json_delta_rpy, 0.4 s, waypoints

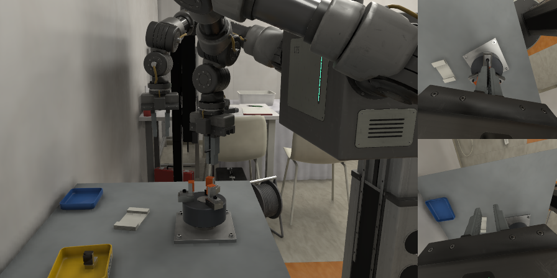R 460 -310 201, 0 0 -100, -100 3 0, 26. L 332 -98 175, -1 0 -100, -69 72 0, 4. Base. Camera 460 784 457, -13 -96 -25, -99 13 0

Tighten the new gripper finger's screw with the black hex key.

{"right": {"position": {"x": 0.2, "y": -0.2, "z": 0.0}}, "left": {"position": {"x": 0.9, "y": -4.2, "z": -1.2}, "rotation": {"roll": 0.2, "pitch": -0.1, "yaw": -59.3}, "grip": 0.00}, "base": {"forward": -0.1, "left": 0.0, "turn_left": 0.0}}
